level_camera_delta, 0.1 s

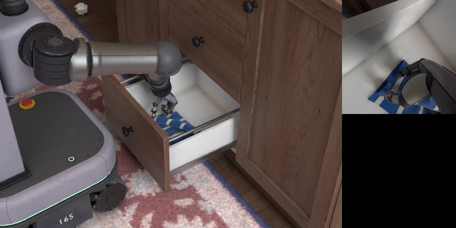R -61 1274 1436, -38 91 -16, 75 40 53, 20, tips 13 17 105, 13 63 105, 6 36 61, -9 34 54. Camera 1402, -1 66 75, 100 2 0

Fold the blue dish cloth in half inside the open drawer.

R499499500500500500499t500499500i500499500m500500501r500499502
